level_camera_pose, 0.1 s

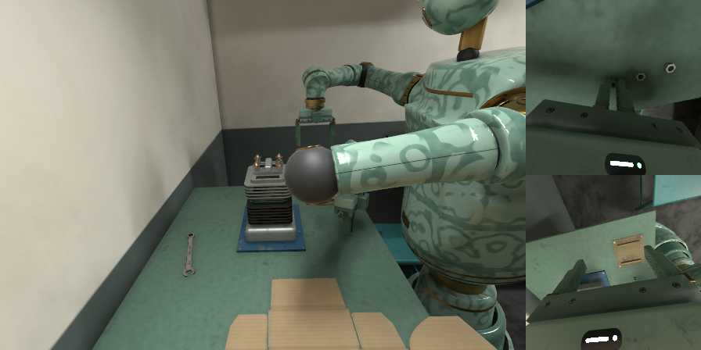R 171 277 959, 0 100 0, 100 0 -4, 104. L 211 443 648, 0 100 0, 55 0 84, 12. Base. Camera 458, -2 38 92, 100 6 0
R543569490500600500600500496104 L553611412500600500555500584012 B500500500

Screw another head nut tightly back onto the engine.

L553608412500600500555500584000
